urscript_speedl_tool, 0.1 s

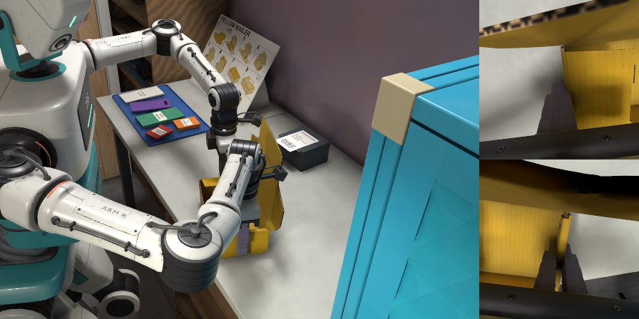R 22 753 742, 1 100 -1, 18 -1 -98, 9. L -25 735 962, 0 100 -2, 22 -2 -98, 0. Base. Camera 780, 1 56 83, 100 -2 0

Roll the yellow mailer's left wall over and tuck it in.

speedl(in_tool([0.000, 0.000, 0.000, 0.00, 0.00, 0.00]), a=5) # right
rq_move(255) # right
speedl(in_tool([-0.002, 0.003, -0.014, -0.09, 0.01, 0.00]), a=5) # left
rq_move(255) # left
set_base([0.000, 0.000, 0.00])
